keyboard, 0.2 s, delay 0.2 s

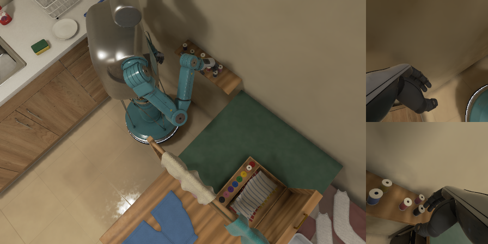R 72 1244 767, 6 100 2, 92 -7 39, 44, tips 15 17 125, 21 76 126, 4 76 126. L -285 1714 1133, -20 94 -27, -55 -34 -76, 30, tips 15 -24 124, 21 -69 125, 4 -69 125. Base. Camera 2226, -5 94 35, 100 6 0

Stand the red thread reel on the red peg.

R> d4 f6 w21 q2
